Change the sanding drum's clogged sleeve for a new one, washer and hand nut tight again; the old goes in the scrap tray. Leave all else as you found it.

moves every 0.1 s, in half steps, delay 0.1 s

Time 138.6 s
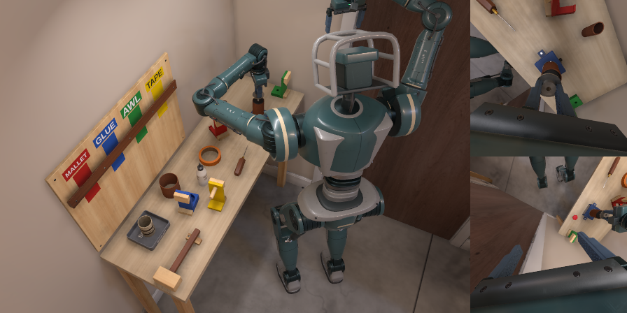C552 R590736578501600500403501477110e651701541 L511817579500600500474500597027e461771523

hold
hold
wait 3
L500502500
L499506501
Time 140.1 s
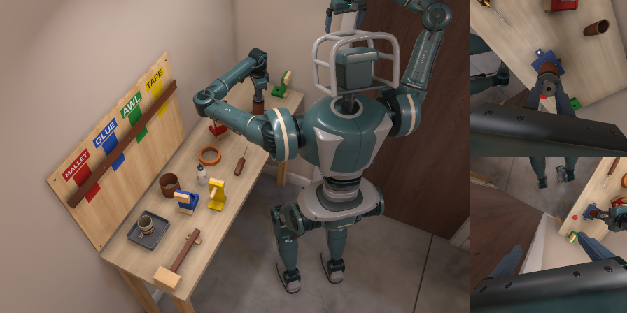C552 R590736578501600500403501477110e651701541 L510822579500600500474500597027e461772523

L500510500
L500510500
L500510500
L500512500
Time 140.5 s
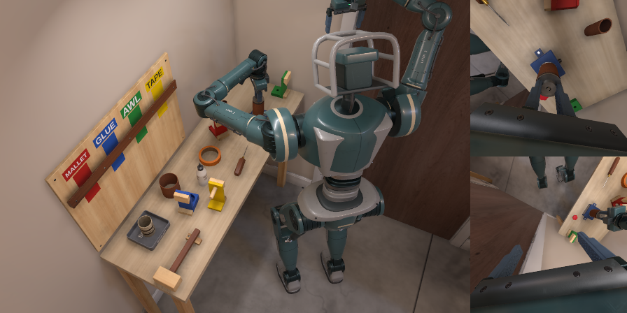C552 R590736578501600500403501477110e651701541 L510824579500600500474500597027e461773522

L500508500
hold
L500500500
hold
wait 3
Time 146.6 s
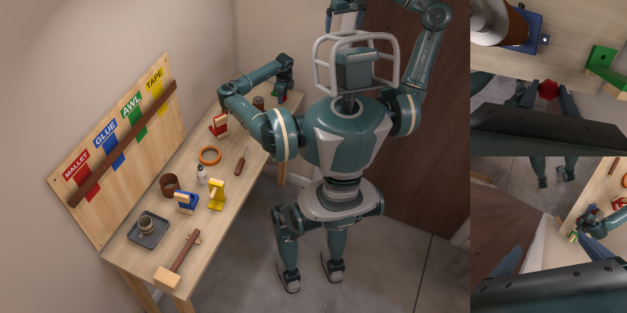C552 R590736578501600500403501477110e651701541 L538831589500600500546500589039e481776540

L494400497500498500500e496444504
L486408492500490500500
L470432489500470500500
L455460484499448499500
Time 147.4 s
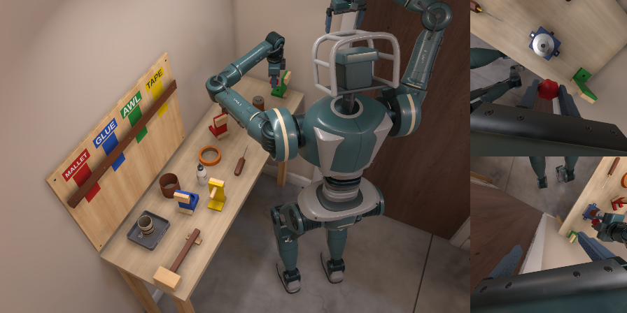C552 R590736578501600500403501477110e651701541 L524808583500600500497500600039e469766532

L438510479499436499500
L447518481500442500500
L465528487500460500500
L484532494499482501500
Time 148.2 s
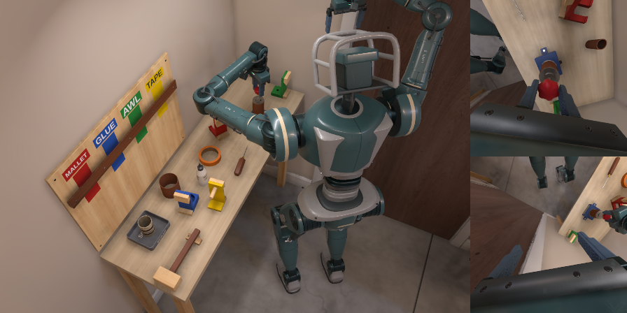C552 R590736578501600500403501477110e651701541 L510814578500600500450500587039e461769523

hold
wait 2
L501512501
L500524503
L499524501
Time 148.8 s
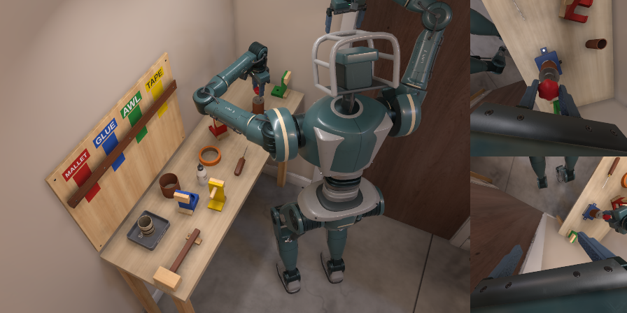C552 R590736578501600500403501477110e651701541 L511816579500600500450500587039e461770523

L499516501
L500512500
L500510500
hold
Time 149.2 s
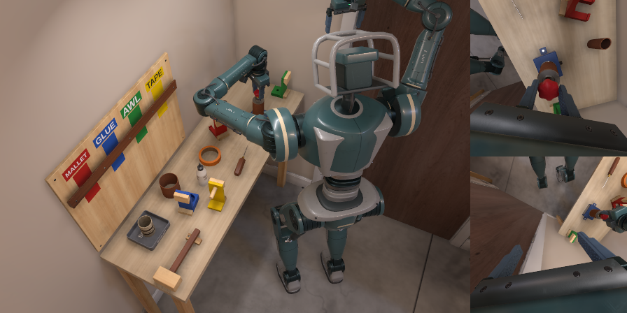C552 R590736578501600500403501477110e651701541 L510819579500600500450500587039e461771523

L501502501
hold
hold
L501502501500550500500
L501502501501598499500
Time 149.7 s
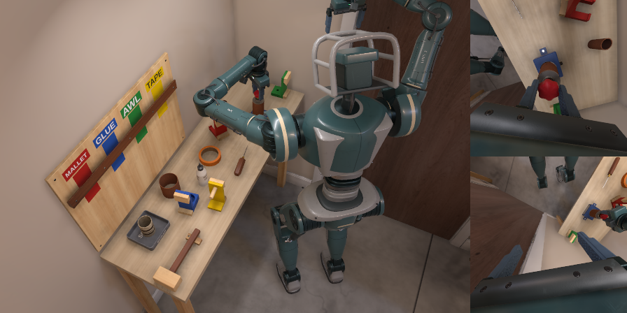C552 R590736578501600500403501477110e651701541 L510819579500600500453500588038e461771523

L501502501501622499500
L501502501503624500500
L501502501503624500500
L501502501503624500500e497494497
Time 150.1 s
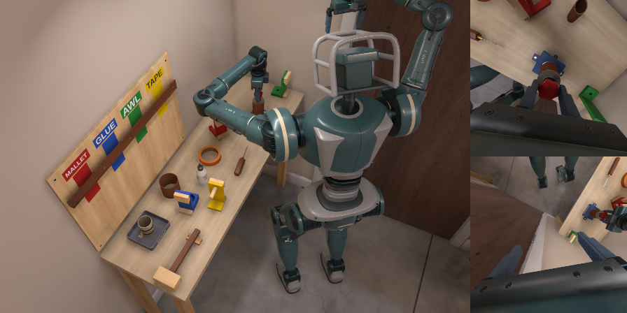C552 R590736578501600500403501477110e651701541 L510819579500600499536501593038e461771523

L501502501503624500500
L501502501503624500500
L501502501501624499500
L500502500501624499500
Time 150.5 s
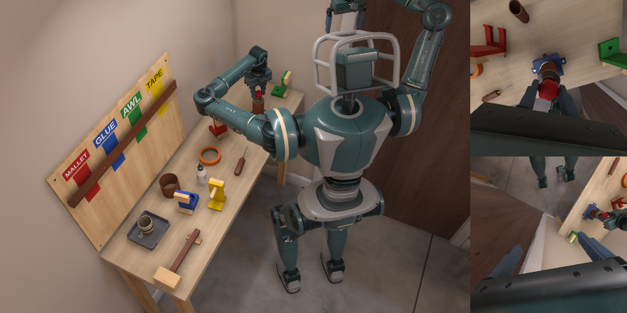C552 R590736578501600500403501477110e651701541 L510819579499600499595501531038e461770523

L500502500503624497500
L500502500501624499500e497494497
L500502500501624499500
L500502500501622499500
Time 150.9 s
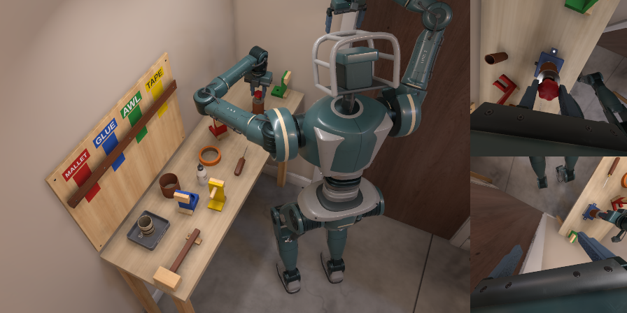C552 R590736578501600500403501477110e651701541 L511819579499600500583501445038e461769523

L500502500501622499500
L500502500501624499500
L500502500501624499500
L499502501501622499500
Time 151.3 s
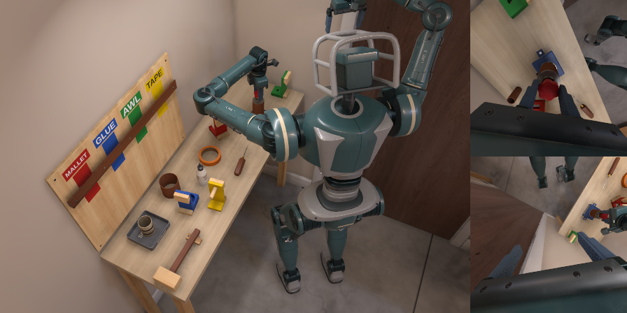C552 R590736578501600500403501477110e651701541 L511820579499600500509500400038e461769523

L499502501501622499500e497492497
L499502501501622499500
L499502501503624500500
L499502501503624500500
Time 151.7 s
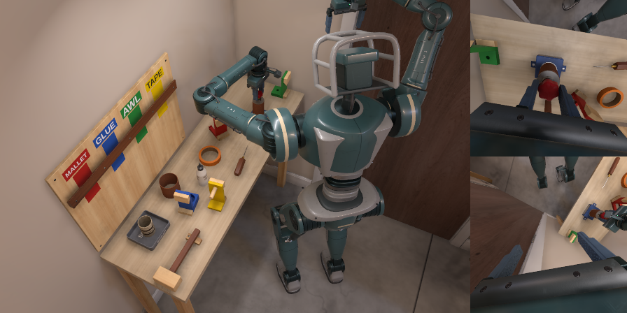C552 R590736578501600500403501477110e651701541 L511820579500600499429499429038e461768523

L500502503503624500500
L500502503503624500500
L500502503501622499500
L500502503501614499500
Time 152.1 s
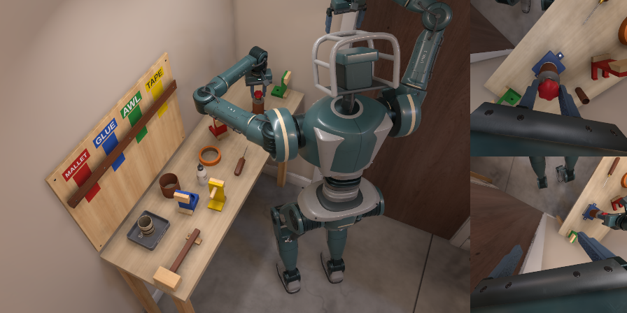C552 R590736578501600500403501477110e651701541 L510820579499600499401499511038e461768523

L500502503501574499500
L500502503501530499500
hold
hold
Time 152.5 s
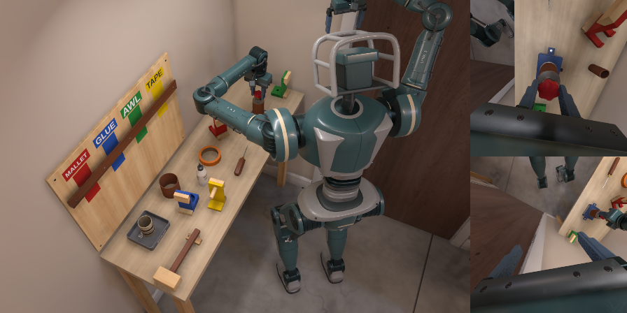C552 R590736578501600500403501477110e651701541 L510820579499600499415500553038e461768523

L500500500500500500500
hold
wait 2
L501500501501450499510
L501502501501400499500
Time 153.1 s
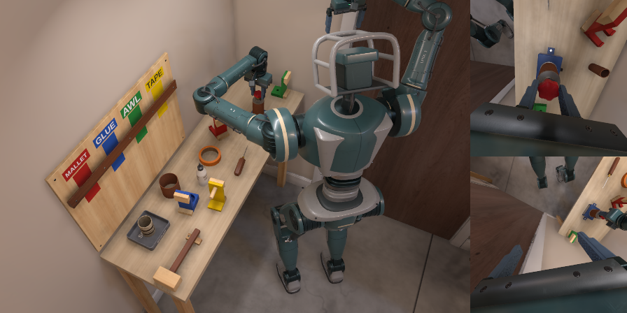C552 R590736578501600500403501477110e651701541 L510820579499600500409500542041e461768523

L500502503499378499500
L500500503499378499500
L500500500500376500500
L501500499500376500500
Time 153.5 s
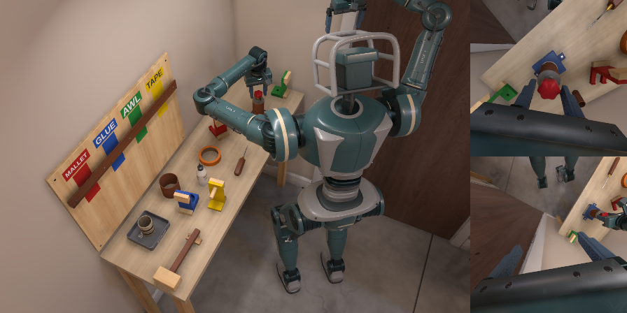C552 R590736578501600500403501477110e651701541 L510820579500600500410500456048e461769523

L500500500499376499500
L500500500499378499500
L500500500499378499500e499496499
L500500500500378500500
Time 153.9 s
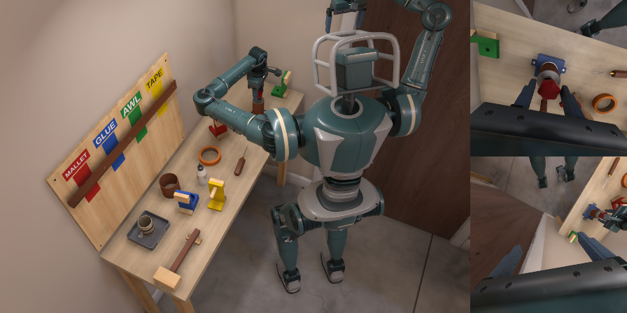C552 R590736578501600500403501477110e651701541 L511820579500600500477500403048e461770523

L500500500500376500500
L500500500497378500500
L500500500499378499500
L500500500500378500500
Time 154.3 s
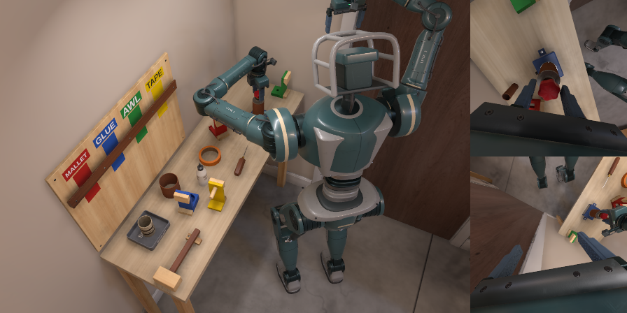C552 R590736578501600500403501477110e651701541 L510820579500600500561500421048e461770523

L500500500500376500500
L500500500499376499500
L500500500499378499500
L500500500497378500500
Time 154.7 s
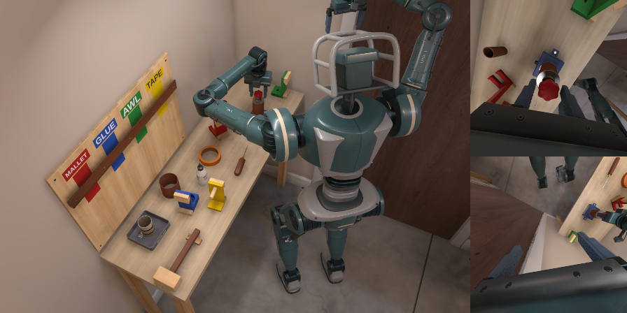C552 R590736578501600500403501477110e651701541 L510820579500600500600500498048e461772523

L500500500499378501500e500500500
L500500500499378501500
L500500500500376500500
L500500500499376499500
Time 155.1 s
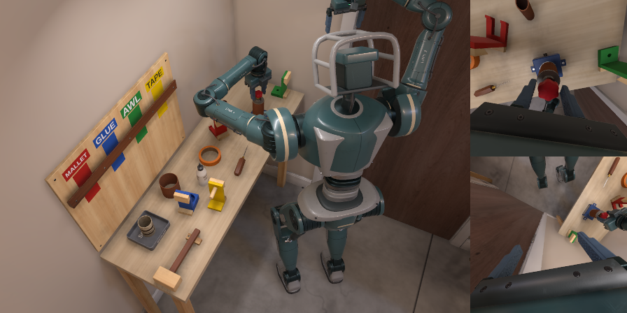C552 R590736578501600500403501477110e651701541 L511820579500600500564500577048e461772523

L500500500499378499500
L500500500499378499500
L500500500499378501500e499500499
L500500500499384501500
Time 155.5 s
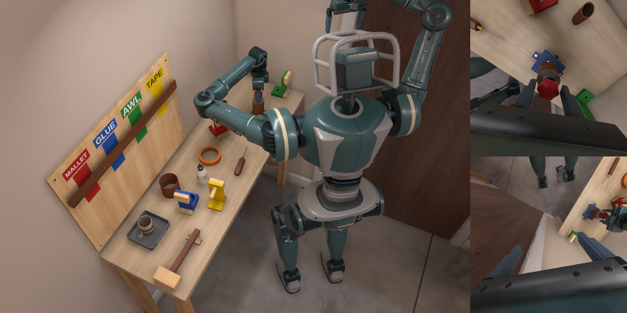C552 R590736578501600500403501477110e651701541 L510820579500600500481500598048e461773523

L500500500500426500500
L500500500499472499500
hold
L500500500500500500500
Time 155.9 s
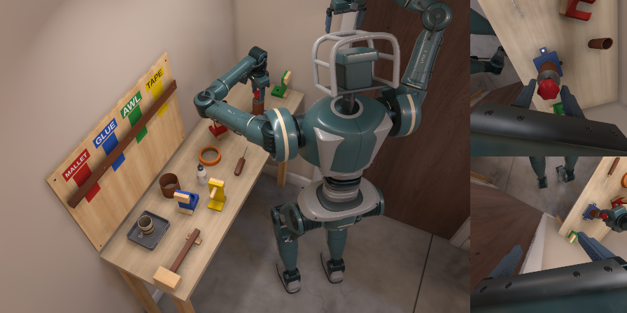C552 R590736578501600500403501477110e651701541 L510820579500600499450501587048e461773523

hold
L500500500500508500480
L500500500500550500500
L500500500501594501500
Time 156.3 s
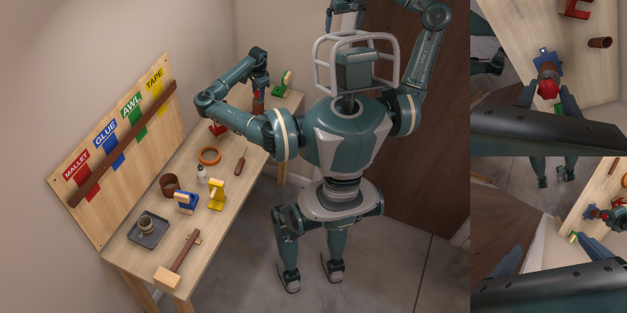C552 R590736578501600500403501477110e651701541 L511820579500600499463501593039e461773523

L499500501501618501500
L499500501503622500500
L499500501503624500500
L499500501503624500500e497492497
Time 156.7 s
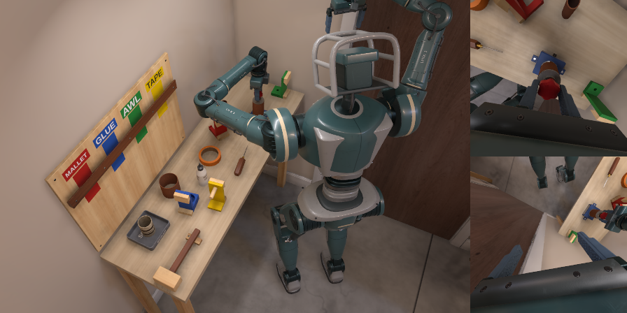C552 R590736578501600500403501477110e651701541 L511820579500600499547501588038e461773523

L499500501503622500500
L499500501503622500500
L500500503504624498500
L500500503504622498500
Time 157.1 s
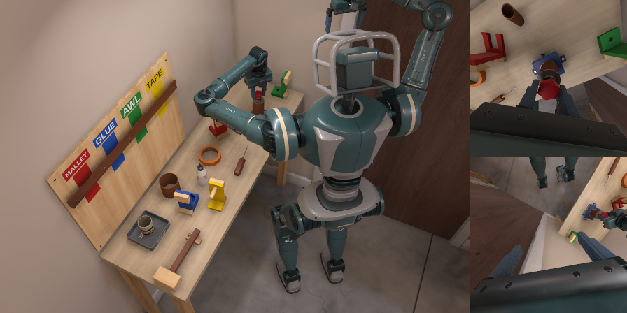C552 R590736578501600500403501477110e651701541 L510820579499600499598501519038e461772523

L500500503503622497500
L500500503501624499500
L500500503501624499500e496494496
L500500503501624499500
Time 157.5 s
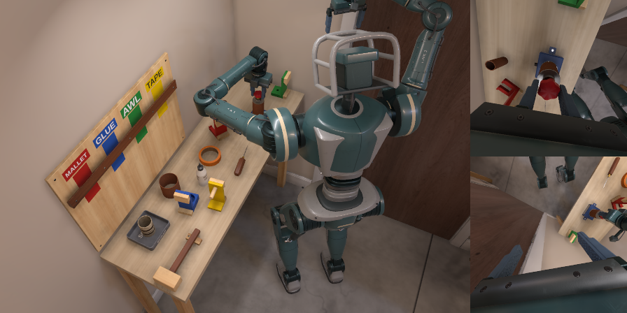C552 R590736578501600500403501477110e651701541 L510820579499600499577501436038e461771523

L501500501501622499500
L501500501501622499500
L501500501500622497500
L501500501500624497500
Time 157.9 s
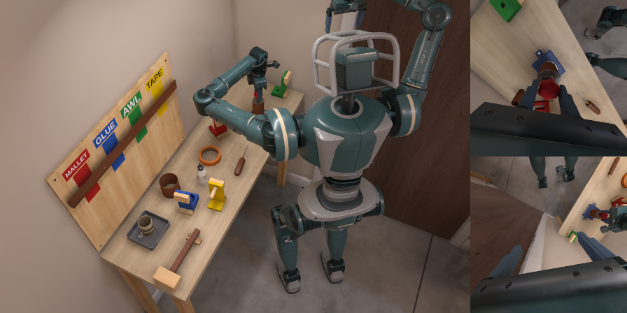C552 R590736578501600500403501477110e651701541 L510820579499600500499500400038e461770523

L501500501501624499500e497492497
L501500501501624499500
L501500501501622499500
L501500501501622499500
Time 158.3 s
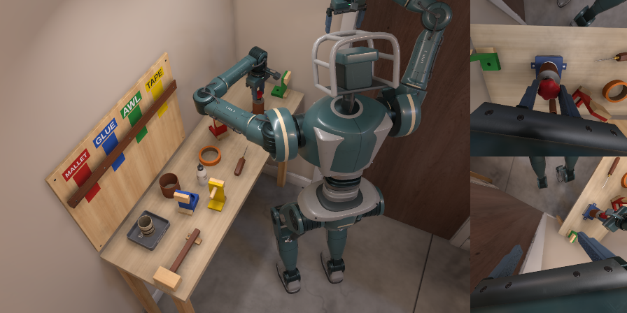C552 R590736578501600500403501477110e651701541 L510820579499600500421499438038e461769523

L501500501501624499500
L500500500501624499500
L500500500501624499500
L500500500501614499500
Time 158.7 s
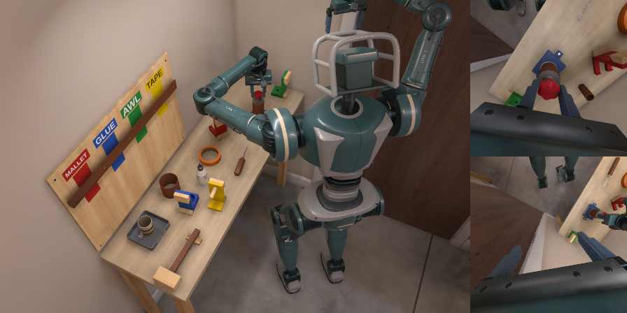C552 R590736578501600500403501477110e651701541 L510820579499600499403499522038e461769523

L500500500501574499500
hold
hold
hold
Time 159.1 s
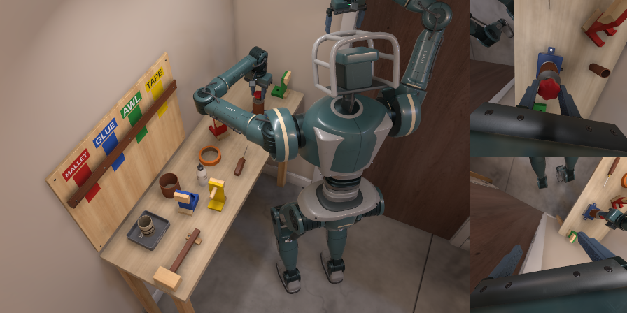C552 R590736578501600500403501477110e651701541 L511820579499600500415500552038e461769523

L500500500501452499510e499494499
L500500500500402500500
L500500500499378499500
L500500500499378499500
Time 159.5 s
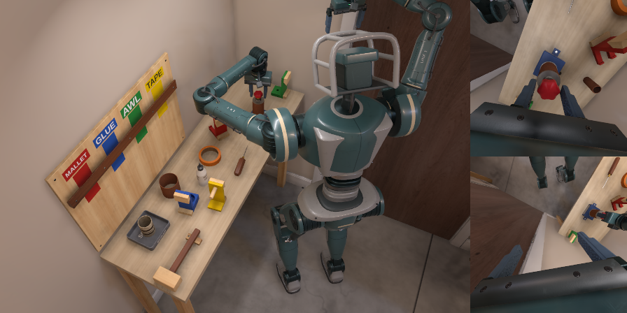C552 R590736578501600500403501477110e651701541 L510820579499600500400499499048e461769523

L500500500500378500500
L500500500500378500500
L500502500499376499500
L500502500499376499500
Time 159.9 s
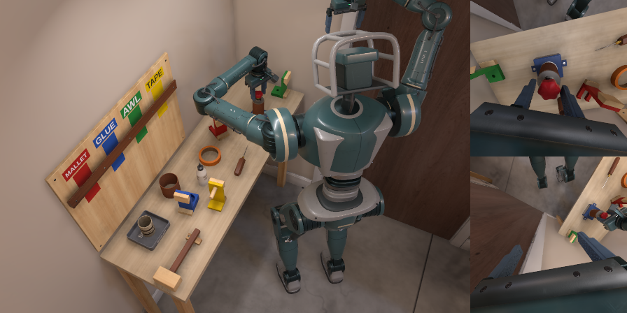C552 R590736578501600500403501477110e651701541 L510820579500600500438499422048e461770523

L500500500500376500500
L501498499500378500500e500498500
L500500500500378500500
L500500500500378500500
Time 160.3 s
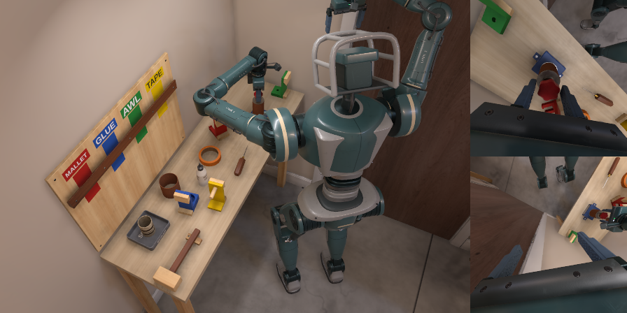C552 R590736578501600500403501477110e651701541 L510820579500600500522500402048e461770523

L500500500499376499500
L500500500499376499500
L500500500499378499500
L500500500499378501500
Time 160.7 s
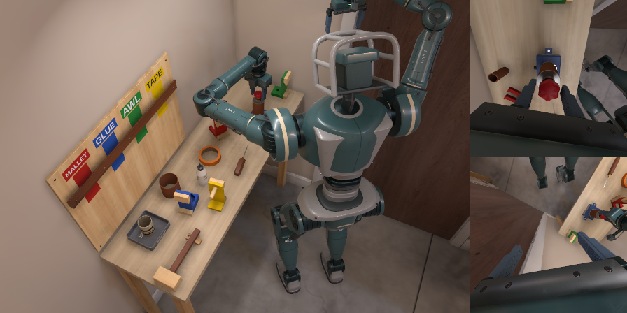C552 R590736578501600500403501477110e651701541 L510820579500600500590500456048e461771523

L500500500499378501500e500498500
L500500500500378500500
L500500500500378500500
L500500500499376499500
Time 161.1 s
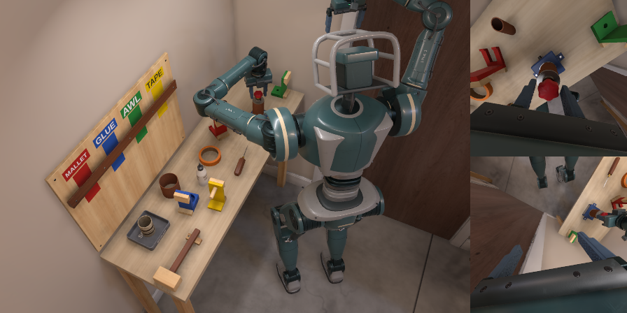C552 R590736578501600500403501477110e651700541 L510820579500600500591500541048e461772523

L500500500499376499500
L500500500497378500500
L500500500497378500500
L500500500500376500500e499500499
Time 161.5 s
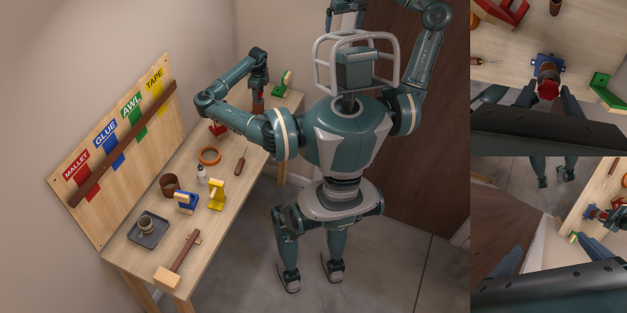C552 R590736578501600500403501477110e651700541 L511820579500600499525501597048e461773523

L500500500500376500500
L500500500500386500500
L500500500499428499500
L500500500500472500500
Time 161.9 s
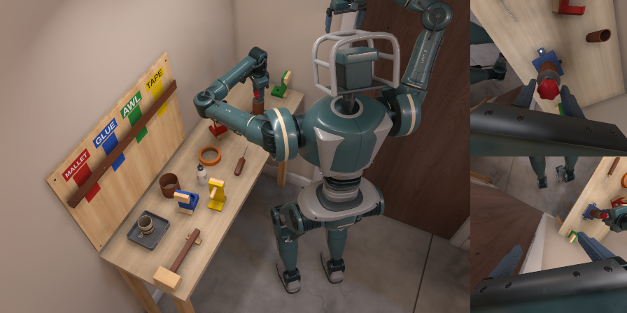C552 R590736578501600500403501477110e651701541 L511820579500600500452500588048e461774523

hold
L500500500500500500500
L500500500500508500480
L500500500500550500500
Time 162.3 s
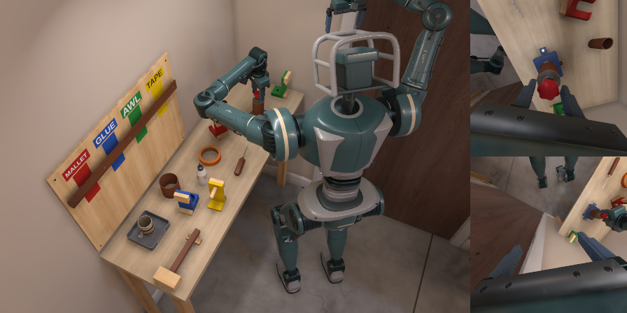C552 R590736578501600500403501477110e651701541 L510820579500600500452500588043e461773523

L500500500500594500500
L500500500500618500500
L499500501501622501500
L499500501501624501500
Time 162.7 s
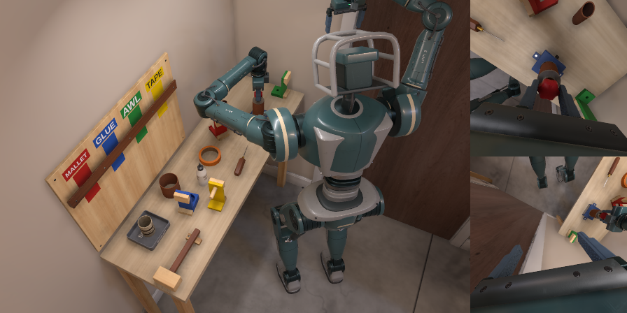C552 R590736578501600500403501477110e651701541 L511820579500600500526500597039e461773523

L499500501501624501500e499488501
L499500501503622500500
L499500501503622500500
L500500503503622500500
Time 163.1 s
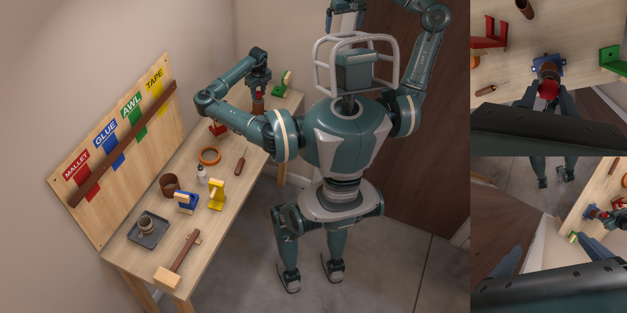C552 R590736578501600500403501477110e651702541 L510820579500600499591501541039e461772523

L500500503503624500500
L500500503501624499500
L500500503501622499500
L500500503503624497500e499490499
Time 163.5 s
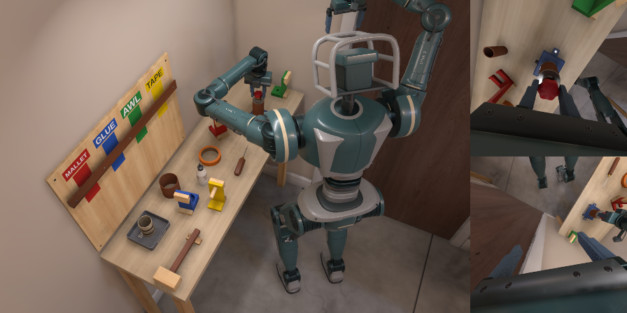C552 R590736578501600500403501477110e651702541 L510820579499600499589500455039e461771523

L501500501503624497500
L501500501503624497500
L501500501501624499500
L501500501501622499500
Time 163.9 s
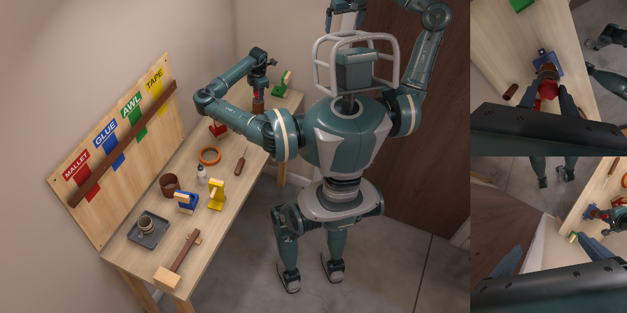C552 R590736578501600500403501477110e651701541 L510820579499600500520500402039e461770523

L501500501501622499500
L501500501501624499500
L501500501501624499500
L501500501501624499500
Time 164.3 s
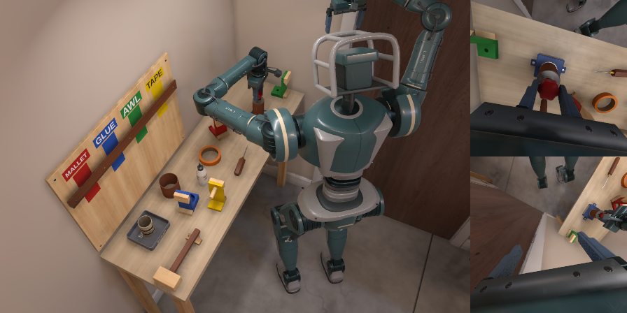C552 R590736578501600500403501477110e651701541 L510820579499600499437499422039e461770523

L501500501501622499500e497490497
L501500501501622499500
L500500500501622499500
L500500500501624499500
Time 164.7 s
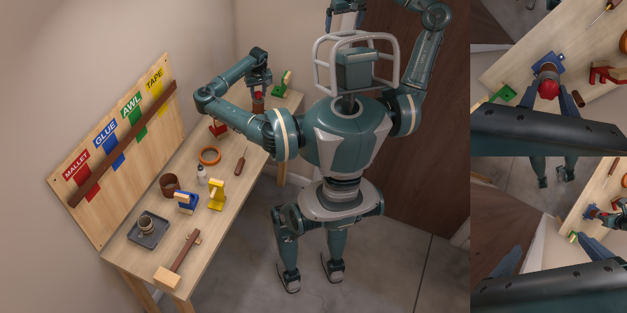C552 R590736578501600500403501477110e651701541 L510820579499600499400499500039e461769523

L500500500503616497500
L500500500501574499500
L500500500501528499500
hold
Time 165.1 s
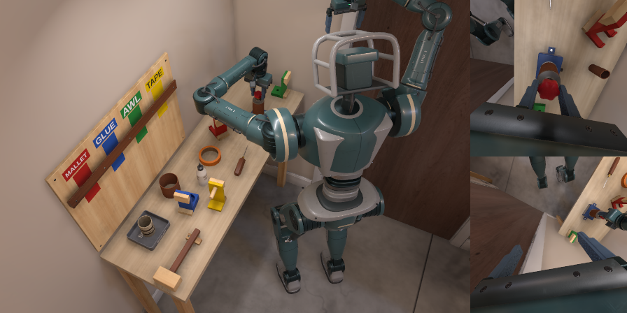C552 R590736578501600500403501477110e651701541 L510820579499600500415499553039e461769523

hold
L500500500499450499510
L500500500499400499500
L500500500499378499500
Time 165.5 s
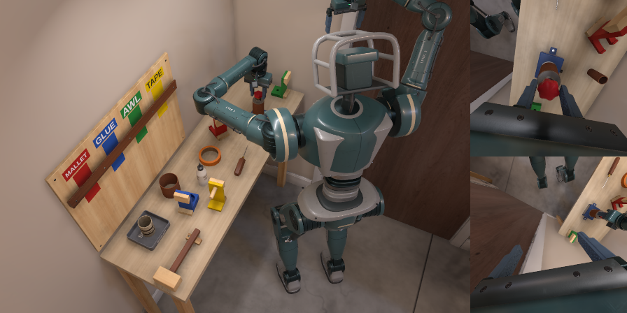C552 R590736578501600500403501477110e651701541 L510820579500600499402500521049e461769523

L500500500500378500500
L500502500500378500500
L500502500500378500500e500498500
L500500500499378499500
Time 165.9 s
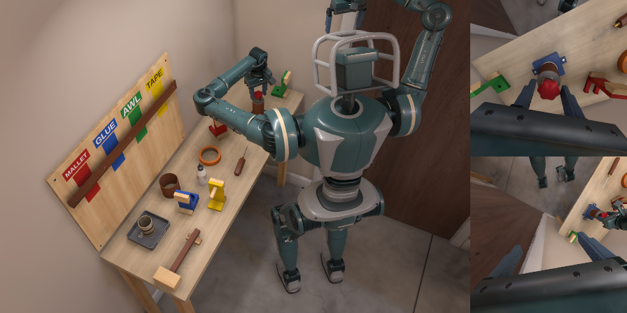C552 R590736578501600500403501477110e651701541 L510821579499600500422500437049e461770523

L500498500499378499500
L500500500499378499500
L500500500500376500500
L500500500500376500500
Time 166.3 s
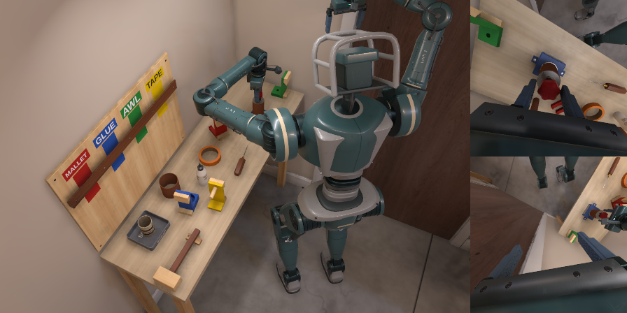C552 R590736578501600500403501477110e651701541 L510820579500600500499500400049e461770523

L500500500500376500500
L500500500499378499500
L500500500499378499500e500500500
L500500500497378500500
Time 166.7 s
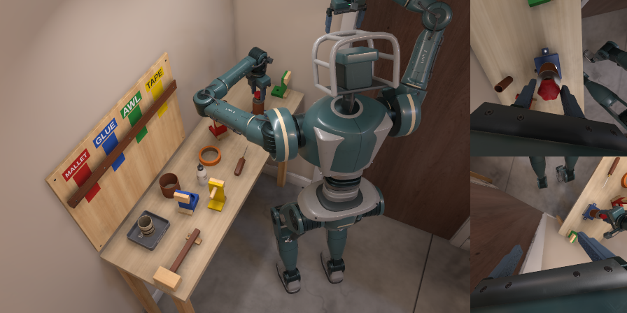C552 R590736578501600500403501477110e651701541 L510820579500600500577500436049e461771523

L500500500499376501500
L500502500500376500500
L500500500500376500500
L500500500499378499500
